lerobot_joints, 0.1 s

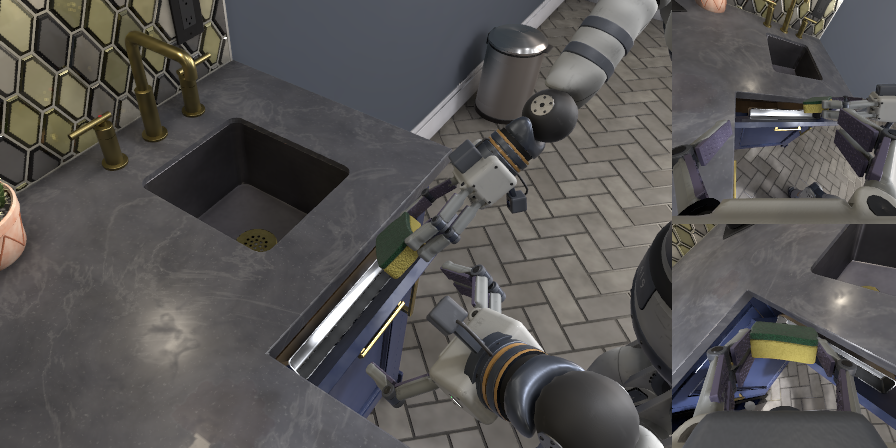R joints 169 2 47 117 72 17 -60, 419 87 995, 59 47 -66, 37 -88 -30, 78. L joints -25 85 -105 118 118 67 13, 381 299 1073, 61 -57 -54, -44 -82 37, 120. Torso joints 416. Camera 352 670 1593, 21 -67 -72, -95 -31 1
{"right_j1.pos": 169.2, "right_j2.pos": 1.7, "right_j3.pos": 46.9, "right_j4.pos": 117.0, "right_j5.pos": 72.2, "right_j6.pos": 17.3, "right_j7.pos": -59.7, "right_grip.pos": 65, "left_j1.pos": -24.9, "left_j2.pos": 85.3, "left_j3.pos": -104.9, "left_j4.pos": 118.0, "left_j5.pos": 118.3, "left_j6.pos": 67.0, "left_j7.pos": 12.8, "left_grip.pos": 100, "t1.pos": 416.1}

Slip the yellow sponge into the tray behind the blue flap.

{"right_j1.pos": 167.9, "right_j2.pos": 3.9, "right_j3.pos": 50.5, "right_j4.pos": 116.1, "right_j5.pos": 92.2, "right_j6.pos": 25.0, "right_j7.pos": -71.9, "right_grip.pos": 65, "left_j1.pos": -24.7, "left_j2.pos": 85.4, "left_j3.pos": -104.6, "left_j4.pos": 118.1, "left_j5.pos": 118.3, "left_j6.pos": 67.2, "left_j7.pos": 13.1, "left_grip.pos": 100, "t1.pos": 414.7}
